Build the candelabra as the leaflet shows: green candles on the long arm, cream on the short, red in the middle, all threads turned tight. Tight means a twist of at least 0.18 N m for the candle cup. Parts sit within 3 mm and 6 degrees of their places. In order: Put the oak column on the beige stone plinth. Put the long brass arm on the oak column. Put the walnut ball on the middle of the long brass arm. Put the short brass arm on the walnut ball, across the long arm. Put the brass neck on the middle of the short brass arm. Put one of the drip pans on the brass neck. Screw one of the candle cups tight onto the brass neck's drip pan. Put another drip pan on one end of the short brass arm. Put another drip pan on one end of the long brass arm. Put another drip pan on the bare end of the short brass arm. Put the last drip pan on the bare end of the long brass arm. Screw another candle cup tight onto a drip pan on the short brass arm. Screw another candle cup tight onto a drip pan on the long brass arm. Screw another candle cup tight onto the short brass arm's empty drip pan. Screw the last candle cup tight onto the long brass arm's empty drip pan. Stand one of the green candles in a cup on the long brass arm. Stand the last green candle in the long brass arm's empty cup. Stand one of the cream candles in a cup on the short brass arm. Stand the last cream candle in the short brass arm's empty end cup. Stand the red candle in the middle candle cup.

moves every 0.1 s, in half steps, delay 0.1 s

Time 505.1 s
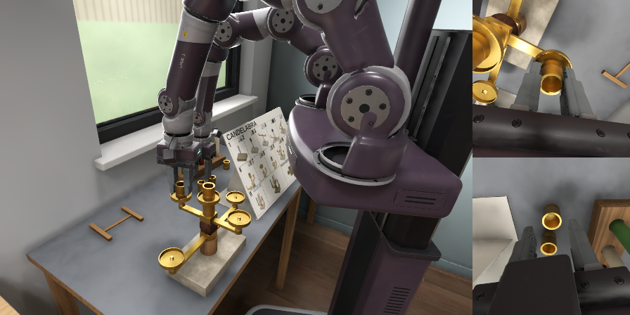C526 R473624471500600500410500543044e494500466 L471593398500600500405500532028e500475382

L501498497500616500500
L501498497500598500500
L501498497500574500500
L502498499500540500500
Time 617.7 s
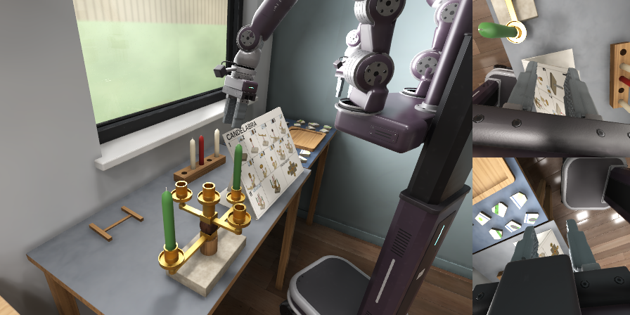C526 R617562545500600500571500430040e651451517 L499563444482598487442500582037e556455450

L480506612499502504500
L480514610499500504500
L481520608499500504500
L481526606501500504500
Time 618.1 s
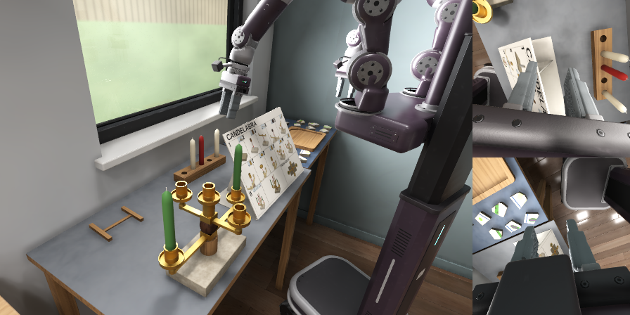C526 R617562545500600500571500430040e651451517 L495564467480597485442501582037e553459461

L481534604501500504500
L482540602499502504500
L482546602499502506500
L484548601499500506500
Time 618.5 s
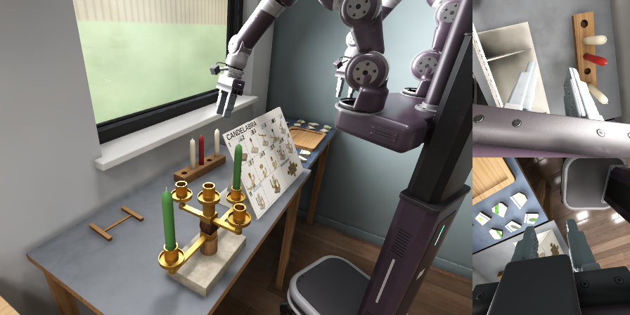C526 R617562545500600500571500430040e651451517 L491571489478596483442501582037e547467474

L484550601499500504500
L482550600499502504500
L482550600499502506500
L484550599
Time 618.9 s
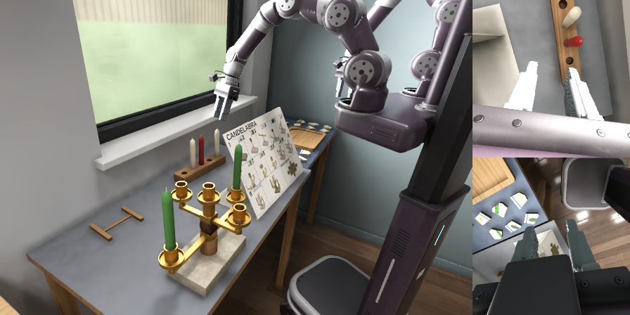C526 R617562545500600500571500430040e651451517 L487582510476595481443501582037e542481488

L487552585501500504500
L491558561501500504500
L496550536
L500526514
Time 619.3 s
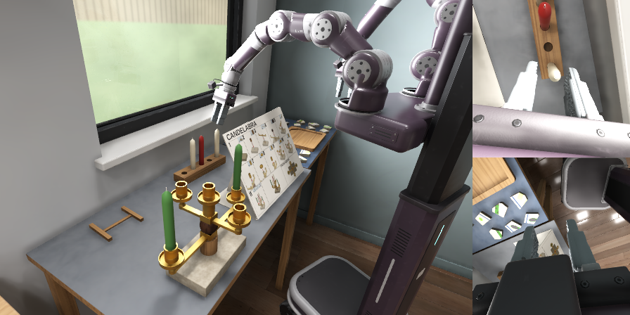C526 R617562545500600500571500430040e651451517 L484593527474594480442501582037e539498499

hold
hold
hold
L500514500
